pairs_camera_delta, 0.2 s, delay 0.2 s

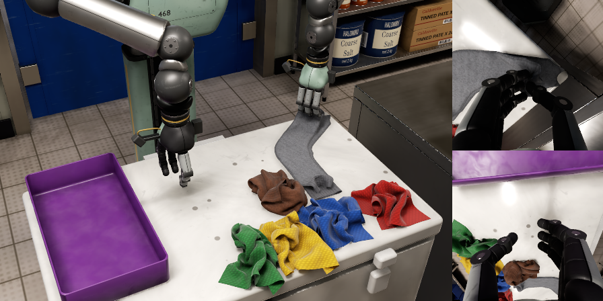R -106 52 1274, 0 79 61, -42 -55 72, 34, tips 0 -26 145, 23 25 147, 0 25 147, -23 25 147. L 244 -118 1596, 1 80 61, 51 -53 68, 0, tips 0 6 143, 23 -6 145, 0 -12 147, -23 -6 145. Base. Camera 1780, 0 -80 -60

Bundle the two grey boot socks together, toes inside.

R: position x=+0 y=+0 z=+0 grip=+1 thumb thumb_x=+0 thumb_y=+1 thumb_z=+0 index index_x=+0 index_y=+0 index_z=+0 middle middle_x=+0 middle_y=+0 middle_z=+0 ring ring_x=+0 ring_y=-1 ring_z=+0 | L: position x=-1 y=-4 z=-13 rotation rx=+0.1 ry=-1.0 rz=-0.6 grip=-1 thumb thumb_x=+0 thumb_y=-6 thumb_z=-2 index index_x=+0 index_y=+1 index_z=+0 middle middle_x=+0 middle_y=+7 middle_z=-2 ring ring_x=+0 ring_y=+1 ring_z=+0 | base forward=+0 left=+0 turn_left=+0.0
